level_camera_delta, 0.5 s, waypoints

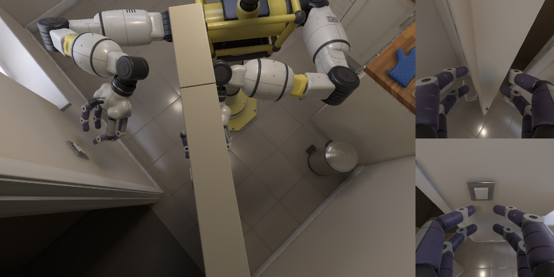R -471 989 272, -59 62 -52, -66 0 75, 45, tips 29 -35 234, 29 35 234, -29 35 235, -29 -35 235. L -27 1010 182, -18 59 -79, -97 0 23, 90, tips 29 58 234, 29 -58 234, -29 -58 234, -29 58 234. Camera 2232, -1 97 24, 100 1 0

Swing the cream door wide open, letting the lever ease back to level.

R500500500500500500483t500509500i500491500m500491500r500509500 L526500506499501500500t500500500i500501500m500501500r500499500
